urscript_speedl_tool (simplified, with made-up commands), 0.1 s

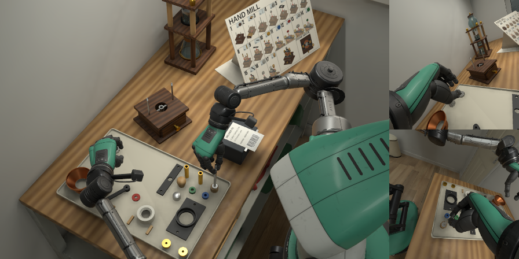R 52 1031 680, 17 97 -17, -72 0 -69, 0, tips 15 35 124, 17 53 125, 6 44 66, -10 40 59, -21 39 53. L -224 983 708, 13 83 54, 20 51 -84, 16, tips 15 -32 124, 21 -62 125, 4 -62 125, -13 -63 122, -28 -65 109. Base. Camera 2004, -1 78 63, 100 1 0

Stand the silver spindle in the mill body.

right: speedl(in_tool([0.000, 0.000, 0.000, 0.00, 0.00, 0.00]), a=5)
right: rq_move(255)
right: set_thumb([0.000, 0.000, 0.000])
right: set_index([0.000, 0.000, 0.000])
right: set_middle([0.000, 0.000, 0.000])
right: set_ring([0.000, 0.000, 0.000])
right: set_little([0.000, 0.000, 0.000])
left: speedl(in_tool([0.000, 0.000, 0.000, 0.00, 0.00, 0.00]), a=5)
left: rq_move(213)
left: set_thumb([0.000, 0.000, 0.000])
left: set_index([0.000, 0.000, 0.000])
left: set_middle([0.000, 0.000, 0.000])
left: set_ring([0.000, 0.000, 0.000])
left: set_little([0.000, 0.000, 0.000])
set_base([0.000, 0.000, 0.00])
